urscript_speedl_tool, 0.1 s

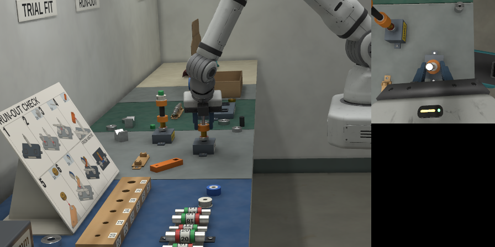R 33 429 1754, 0 87 50, 100 1 -2, 35. Camera 514, -1 23 97, 100 5 0

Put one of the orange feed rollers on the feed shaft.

speedl(in_tool([0.000, 0.000, 0.000, 0.00, 0.00, 0.00]), a=5)
rq_move(124)
